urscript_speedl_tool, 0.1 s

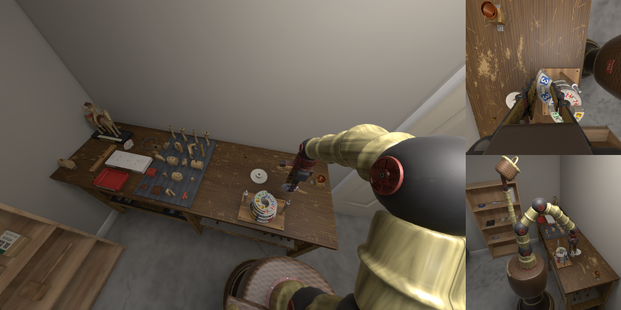R 287 739 381, 1 100 0, -19 0 -98, 29. Base. Head 16 52. Camera 1766, 0 79 61, 100 0 0

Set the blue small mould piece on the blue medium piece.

speedl(in_tool([-0.134, 0.128, 0.009, -0.02, -0.02, 1.73]), a=5)
rq_move(221)
set_base([0.000, 0.000, 0.00])
set_head([0.00, 0.00])
